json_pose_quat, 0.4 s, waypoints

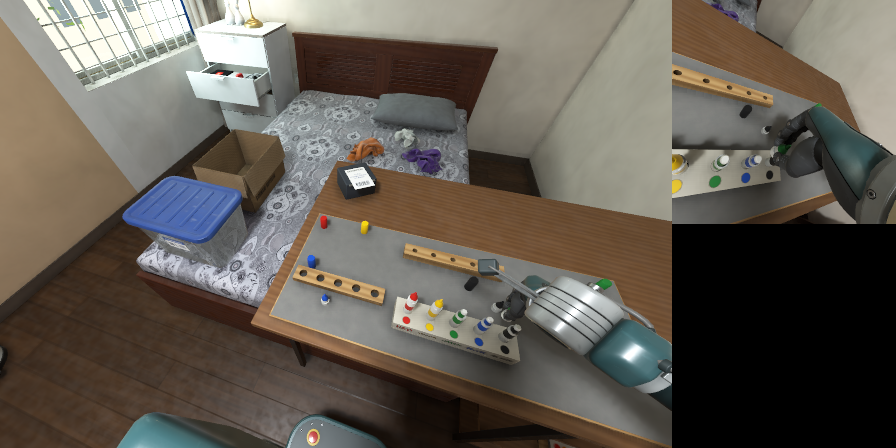R 436 -258 937, 0 -1 -100, 89 -46 1, 9, tips 15 34 124, 24 55 125, 6 60 125, -10 41 57, -21 41 52. Base. Camera 126 19 1446, 63 20 -75, 31 -95 0
{"arm": {"position": [0.436, -0.258, 0.937], "rotation": [0.004, 0.854, 0.521, -0.002], "gripper": 0.009, "thumb": [0.015, 0.034, 0.124], "index": [0.024, 0.055, 0.125], "middle": [0.006, 0.060, 0.125], "ring": [-0.010, 0.041, 0.057], "little": [-0.021, 0.041, 0.052]}, "base": [0.000, 0.000, 0.000]}

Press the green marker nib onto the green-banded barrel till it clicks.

{"arm": {"position": [0.425, -0.183, 0.939], "rotation": [0.001, 0.792, 0.611, 0.000], "gripper": 0.000, "thumb": [0.016, 0.044, 0.121], "index": [0.023, 0.050, 0.123], "middle": [0.006, 0.054, 0.122], "ring": [-0.010, 0.043, 0.056], "little": [-0.021, 0.042, 0.051]}}
